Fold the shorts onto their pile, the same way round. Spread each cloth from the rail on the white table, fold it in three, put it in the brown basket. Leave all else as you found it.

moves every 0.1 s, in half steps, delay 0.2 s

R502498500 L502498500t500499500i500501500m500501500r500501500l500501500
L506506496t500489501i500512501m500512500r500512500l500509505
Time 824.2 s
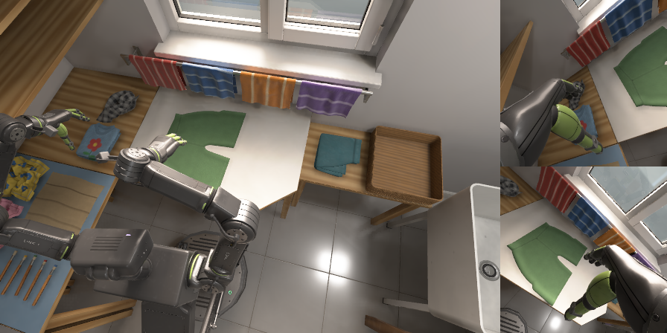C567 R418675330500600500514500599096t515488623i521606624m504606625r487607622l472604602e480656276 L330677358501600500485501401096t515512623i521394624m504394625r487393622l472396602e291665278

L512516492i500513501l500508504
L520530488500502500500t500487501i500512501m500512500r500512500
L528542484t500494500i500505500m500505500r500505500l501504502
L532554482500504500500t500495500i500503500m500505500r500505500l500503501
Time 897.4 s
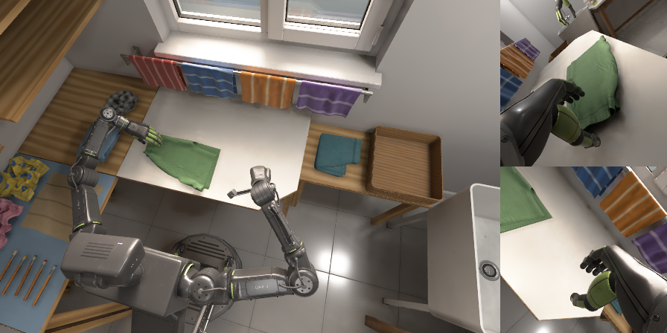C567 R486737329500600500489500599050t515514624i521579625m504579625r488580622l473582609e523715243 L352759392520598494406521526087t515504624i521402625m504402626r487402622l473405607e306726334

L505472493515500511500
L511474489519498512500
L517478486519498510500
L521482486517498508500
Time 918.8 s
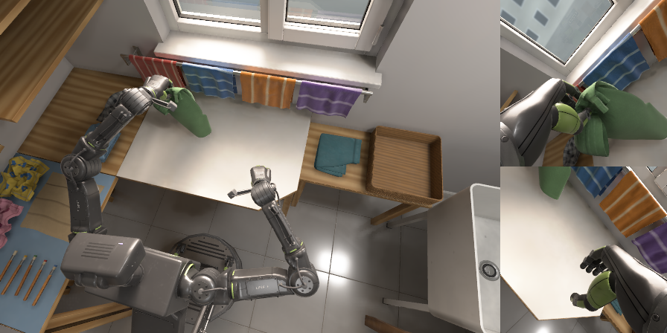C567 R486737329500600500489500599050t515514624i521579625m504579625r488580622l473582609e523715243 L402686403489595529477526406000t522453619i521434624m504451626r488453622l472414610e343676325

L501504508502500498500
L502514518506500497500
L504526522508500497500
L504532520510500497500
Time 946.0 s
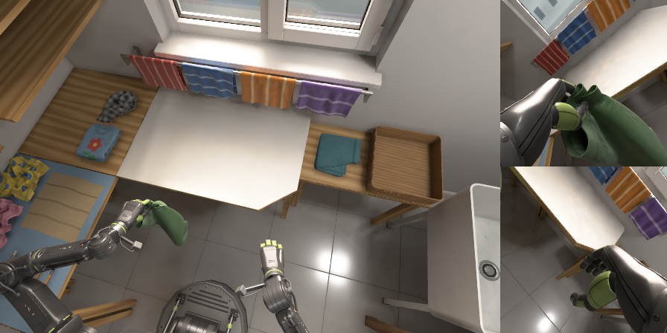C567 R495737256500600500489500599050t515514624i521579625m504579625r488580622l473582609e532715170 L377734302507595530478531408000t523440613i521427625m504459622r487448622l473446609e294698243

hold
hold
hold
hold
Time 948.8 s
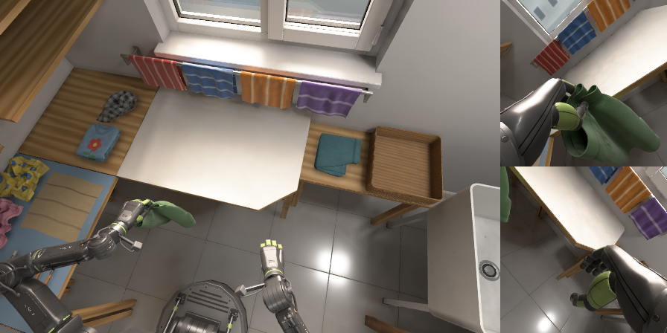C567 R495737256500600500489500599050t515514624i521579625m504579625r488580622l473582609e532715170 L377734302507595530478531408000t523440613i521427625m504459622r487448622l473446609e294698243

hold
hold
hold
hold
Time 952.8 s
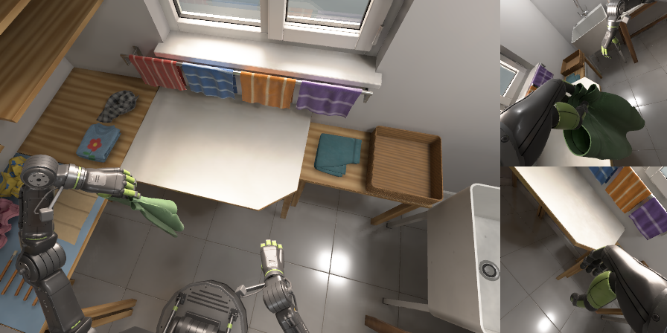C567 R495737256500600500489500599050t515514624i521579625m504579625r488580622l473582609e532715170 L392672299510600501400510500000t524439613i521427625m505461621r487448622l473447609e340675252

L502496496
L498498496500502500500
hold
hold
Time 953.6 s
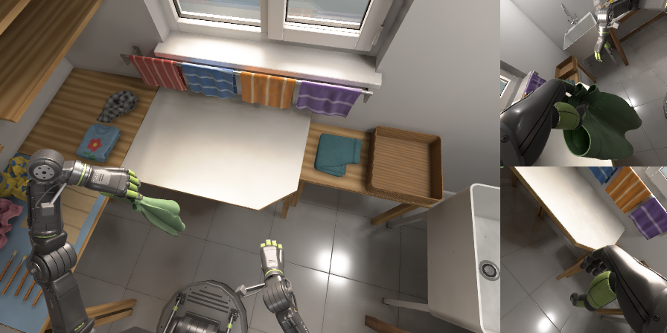C567 R495737256500600500489500599050t515514624i521579625m504579625r488580622l473582609e532715171 L394672298509600500401509507000t524439613i521427625m505461621r487448622l473447609e345674252

B528488500
B537484501
B544480501
B550478500
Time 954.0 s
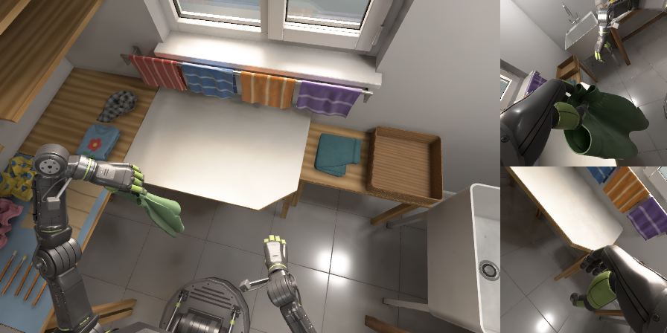C567 R501737264500600500489500599050t515514624i521579625m504579625r488580622l473582609e540715181 L399672306509600500401509506000t524439613i521427625m505461621r487448622l473447609e353674262

B555476500
B558474501
B561473501
B561473501
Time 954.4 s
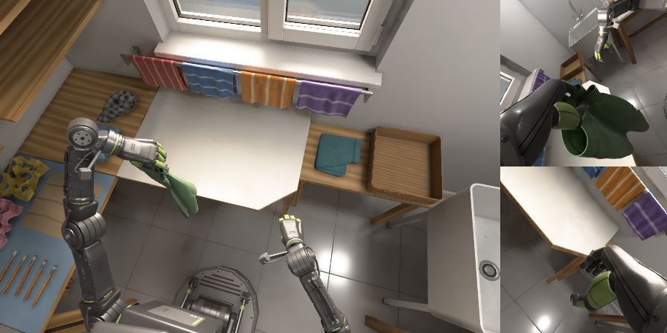C567 R516737284500600500489500599050t515514624i521579625m504579625r488580622l473582609e556715201 L415672326509600500401509506000t524439613i521427625m505461621r487448622l473447609e369674283

B559474501
B557475501
B551477500
B546479500
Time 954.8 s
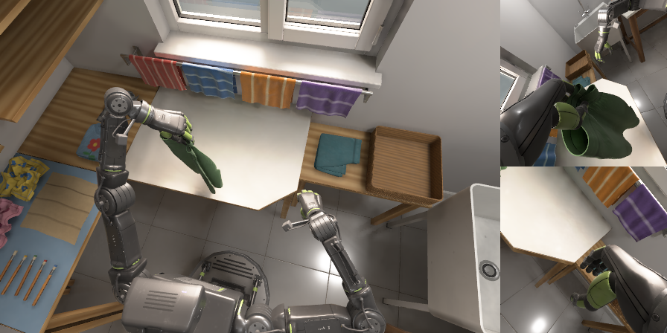C567 R534737308500600500489500599050t515514624i521579625m504579625r488580622l473582609e573715225 L433672350509600500401509506000t524439613i521427625m505461621r487448622l473447609e386674305

B539483500
B531487501
B522490501
B512494500
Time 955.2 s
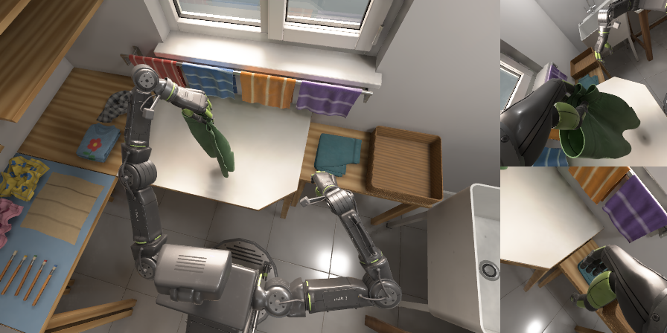C567 R547737325500600500489500599050t515514624i521579625m504579625r488580622l473582609e585715240 L446672366509600500401509506000t524439613i521427625m505461621r487448622l473447609e397674321

hold
hold
hold
hold
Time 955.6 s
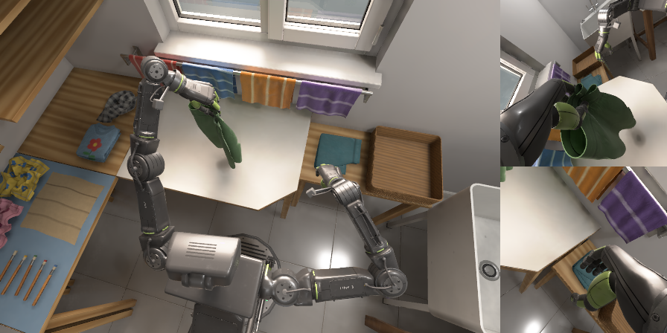C567 R550737328500600500489500599050t515514624i521579625m504579625r488580622l473582609e587715242 L448672370509600500401509506000t524439613i521427625m505461621r487448622l473447609e399674323

hold
hold
hold
hold
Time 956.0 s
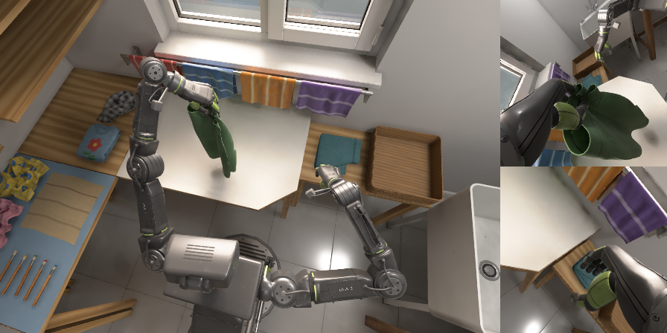C567 R550737329500600500489500599050t515514624i521579625m504579625r488580622l473582609e587715243 L448672370509600500401509506000t524439613i521427625m505461621r487448622l473447609e400674323

hold
hold
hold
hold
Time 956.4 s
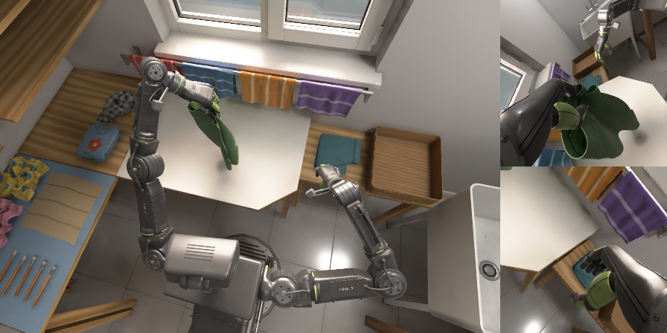C567 R550737328500600500489500599050t515514624i521579625m504579625r488580622l473582609e587715243 L448672370509600500401509506000t524439613i521427625m505461621r487448622l473447609e400674323

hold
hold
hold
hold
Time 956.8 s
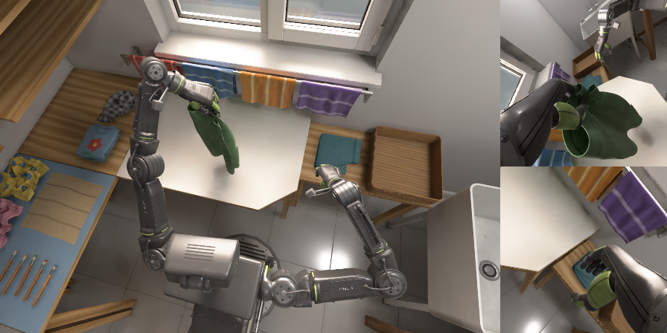C567 R550737329500600500489500599050t515514624i521579625m504579625r488580622l473582609e587715243 L448672370509600500401509506000t524439613i521427625m505461621r487448622l473447609e400674323

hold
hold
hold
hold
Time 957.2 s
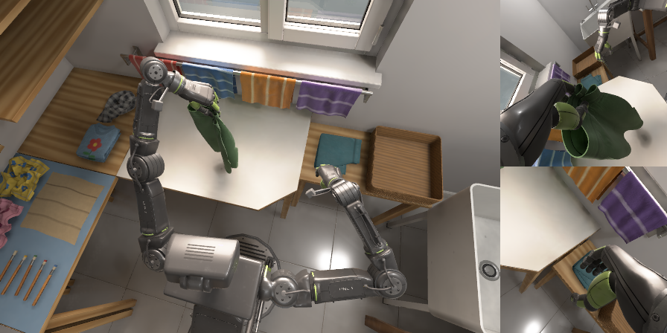C567 R550737329500600500489500599050t515514624i521579625m504579625r488580622l473582609e587715243 L448672370509600500401509506000t524439613i521427625m505461621r487448622l473447609e400674323

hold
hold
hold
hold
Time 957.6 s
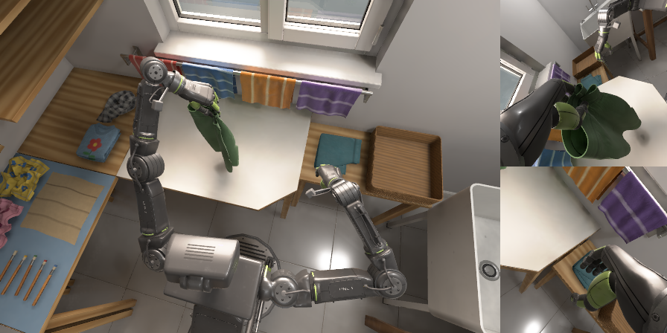C567 R550737329500600500489500599050t515514624i521579625m504579625r488580622l473582609e587715243 L448672370509600500401509506000t524439613i521427625m505461621r487448622l473447609e400674323

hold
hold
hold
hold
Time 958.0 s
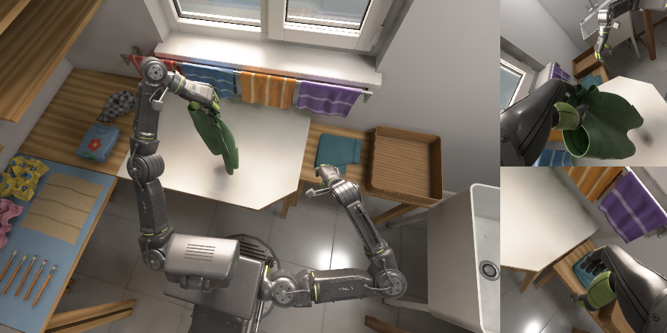C567 R550737329500600500489500599050t515514624i521579625m504579625r488580622l473582609e587715243 L448672370509600500401509506000t524439613i521427625m505461621r487448622l473447609e400674323

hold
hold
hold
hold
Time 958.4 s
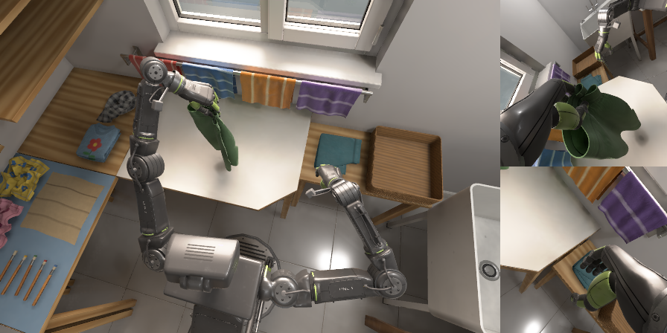C567 R550737329500600500489500599050t515514624i521579625m504579625r488580622l473582609e587715243 L448672370509600500401509506000t524439613i521427625m505461621r487448622l473447609e400674323

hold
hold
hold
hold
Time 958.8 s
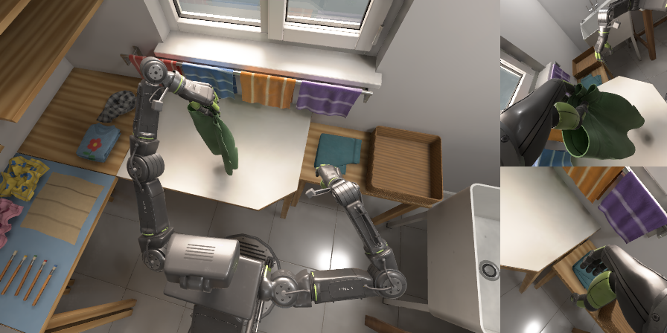C567 R550737329500600500489500599050t515514624i521579625m504579625r488580622l473582609e587715243 L448672370509600500401509506000t524439613i521427625m505461621r487448622l473447609e400674323

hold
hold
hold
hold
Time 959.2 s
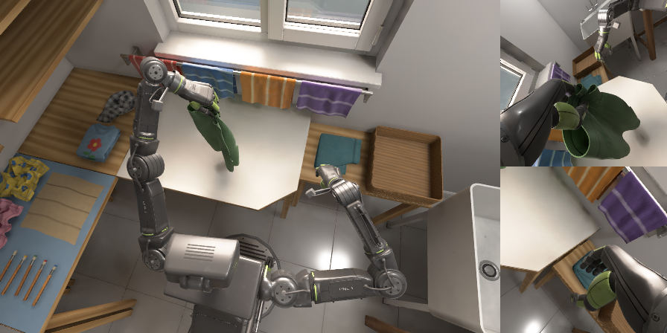C567 R550737329500600500489500599050t515514624i521579625m504579625r488580622l473582609e587715243 L448672370509600500401509506000t524439613i521427625m505461621r487448622l473447609e400674323

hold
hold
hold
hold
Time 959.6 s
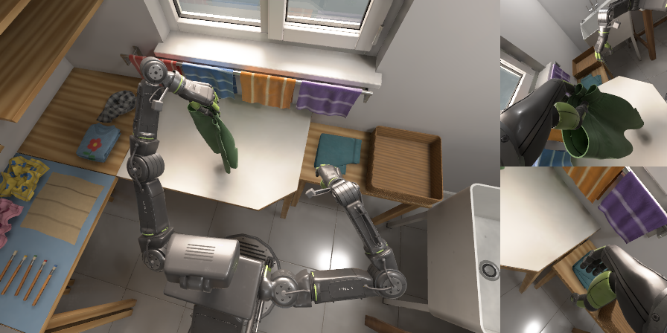C567 R550737329500600500489500599050t515514624i521579625m504579625r488580622l473582609e587715243 L448672370509600500401509506000t524439613i521427625m505461621r487448622l473447609e400674323

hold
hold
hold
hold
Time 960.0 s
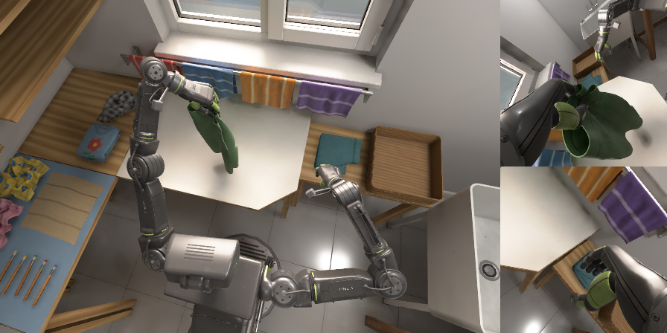C567 R550737329500600500489500599050t515514624i521579625m504579625r488580622l473582609e587715243 L448672370509600500401509506000t524439613i521427625m505461621r487448622l473447609e400674323

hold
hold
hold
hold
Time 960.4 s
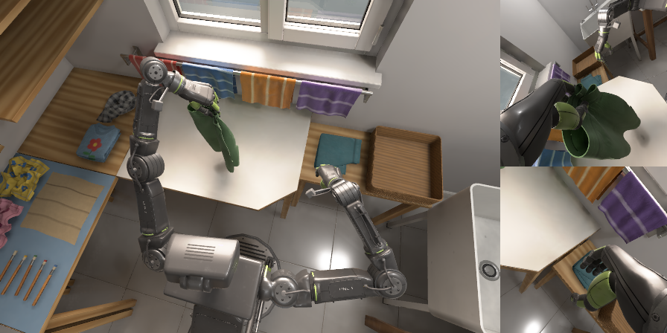C567 R550737329500600500489500599050t515514624i521579625m504579625r488580622l473582609e587715243 L448672370509600500401509506000t524439613i521427625m505461621r487448622l473447609e400674323

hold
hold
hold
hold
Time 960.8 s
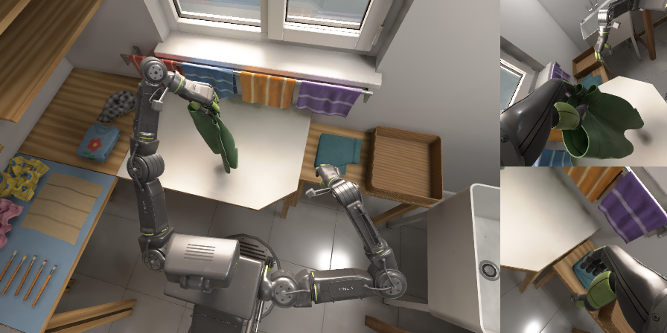C567 R550737329500600500489500599050t515514624i521579625m504579625r488580622l473582609e587715243 L448672370509600500401509506000t524439613i521427625m505461621r487448622l473447609e400674323

L500498498
L514498495504504500500
L531498491506506499500
L547500490510510497500
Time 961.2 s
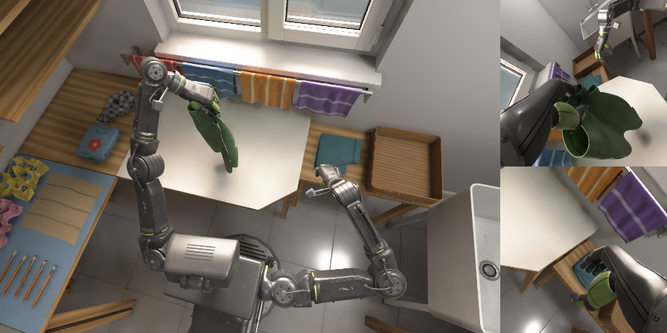C567 R550737329500600500489500599050t515514624i521579625m504579625r488580622l473582609e587715243 L449672370509600500401509506000t524439613i521427625m505461621r487448622l473447609e400674323

L559502487514514497500
L559504487516516497500
L555506489518516496500
L541508492518516496500
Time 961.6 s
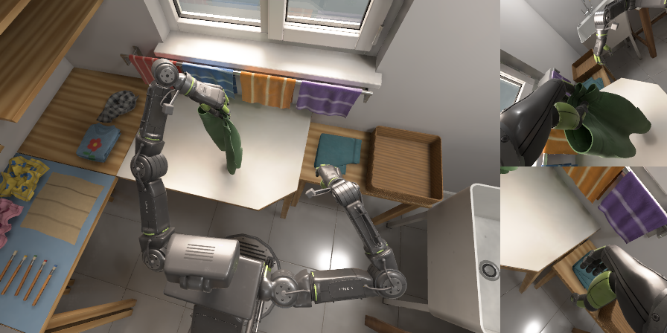C567 R550737329500600500489500599050t515514624i521579625m504579625r488580622l473582609e587715243 L459673369510599506401509514000t524439613i521427625m505461621r487448622l473447609e403675324

L528510494518518494500
L510514495511516493500
L494522499505512493500e469516513
L480536504499510494500
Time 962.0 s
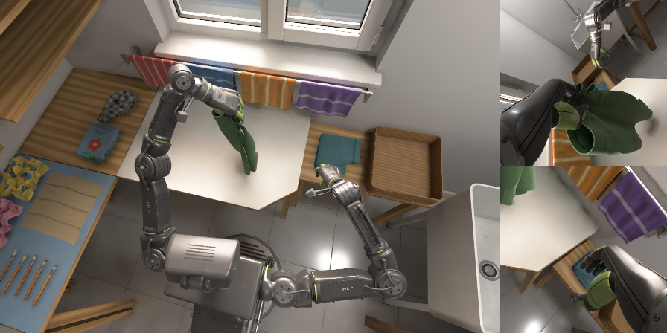C567 R550737329500600500489500599050t515514624i521579625m504579625r488580622l473582609e587715243 L470675367515597519405509529000t524439613i521427625m505461621r487448622l473447609e402678326

L468548507495510494500
L461554508491510495500
L457558508491508495500
L459554508493506493500
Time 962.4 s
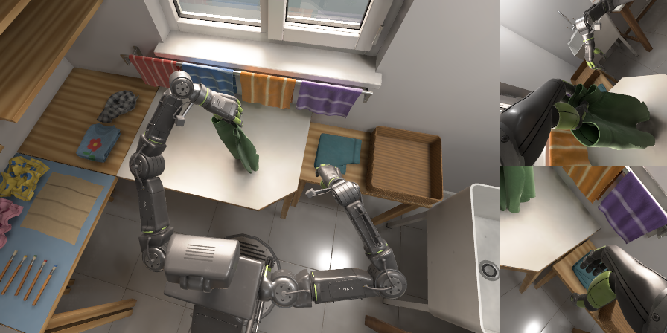C567 R550737329500600500489500599050t515514624i521579625m504579625r488580622l473582609e587715243 L465684369521596517408513536000t524439613i521427625m505461621r487448622l473447609e392686330

L461550508493504493500e453540508
L460548506493502495500e456532504
L460548506494502497500
L461546508493502495500
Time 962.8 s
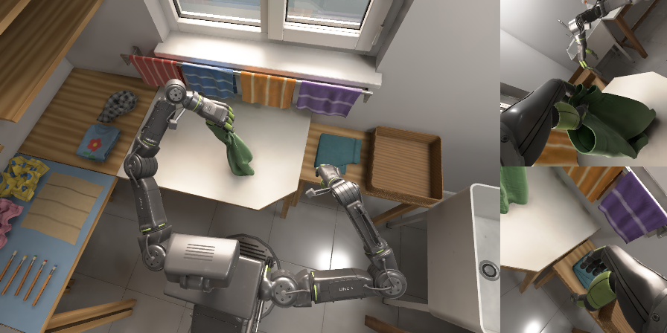C567 R550737329500600500489500599050t515514624i521579625m504579625r488580622l473582609e587715243 L457697371526596511410520539000t524439613i521427625m505461621r487448622l473447609e381695332

L461544508493502495500
L459544508493500495500
L457546510493500495500
L459544510494502497500
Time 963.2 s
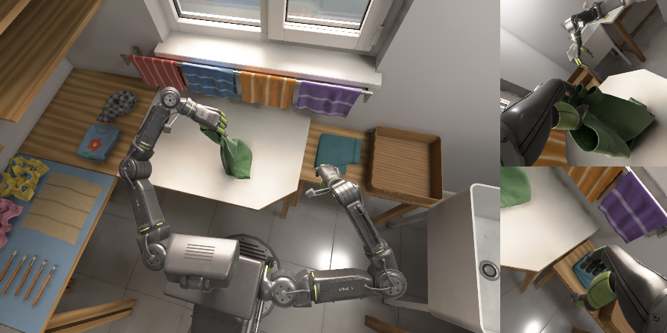C567 R550737329500600500489500599050t515514624i521579625m504579625r488580622l473582609e587715243 L449707372529595506411525539000t524439613i521427625m505461621r487448622l473447609e373704332

L459544508494502497500
L459544508493500495500
L457544508493498495500e471526491
L457544508493498495500e471524487
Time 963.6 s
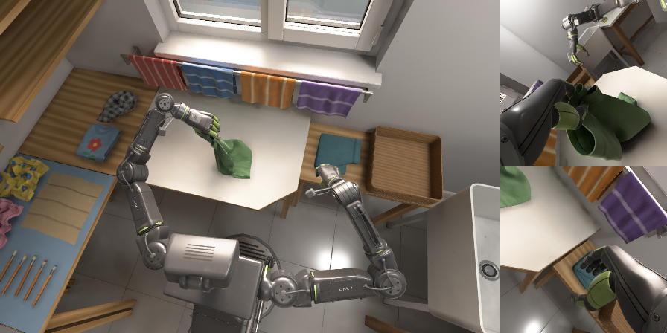C567 R550737329500600500489500599050t515514624i521579625m504579625r488580622l473582609e587715243 L440718375533594501413530538000t524439613i521427625m505461621r487448622l473447609e367712331

L457544508495498492500
L459544508495498492500
L459542508493496493500
L457542510493496493500
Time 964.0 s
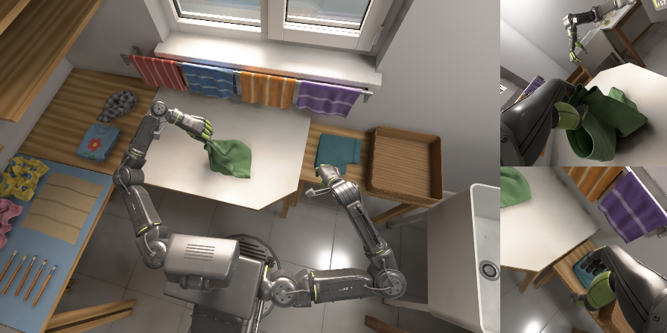C567 R550737329500600500489500599050t515514624i521579625m504579625r488580622l473582609e587715243 L431728377538593498414536535000t524439613i521427625m505461621r487448622l473447609e360718328

L455540510495496494500
L455540508495496494500
L455540508495498492500
L455540510495498492500
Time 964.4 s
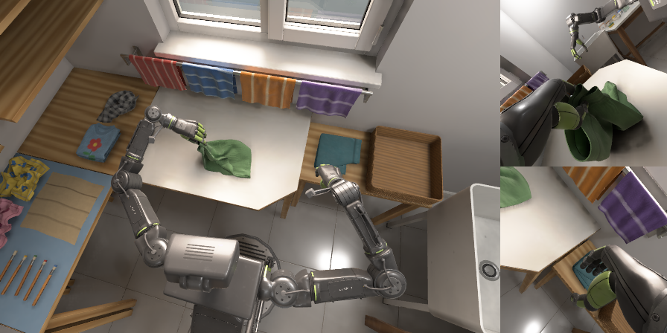C567 R550737329500600500489500599050t515514624i521579625m504579625r488580622l473582609e587715243 L421737379543590495415542531000t524439613i521427625m505461621r487448622l473447609e356724325

L455538510495496492500e491512495
L453536508495496490500
L451536508495494488500
L455534508497494490500
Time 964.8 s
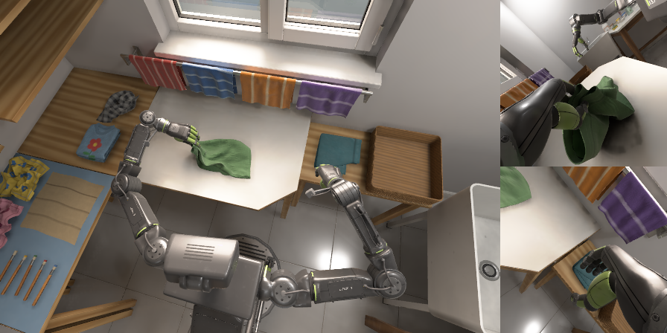C567 R550737329500600500489500599050t515514624i521579625m504579625r488580622l473582609e587715243 L411746382549587493417549527000t524439613i521427625m505461621r487448622l473447609e354727324

L461528508497496490500
L468520507497498492500
L478512504498498496500
L488504499500498498500
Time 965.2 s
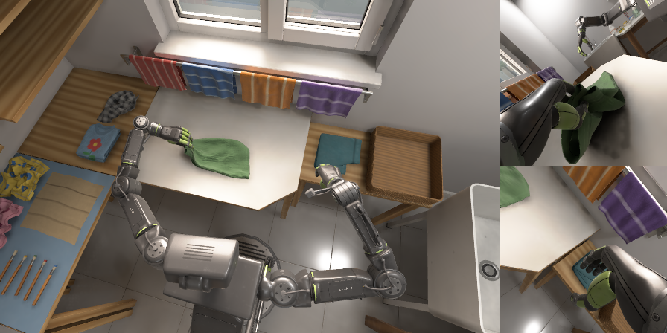C567 R550737329500600500489500599050t515514624i521579625m504579625r488580622l473582609e587715243 L402753384556582493420556523000t524439613i521427625m505461621r487448622l473447609e354731323

L496500498
hold
hold
hold
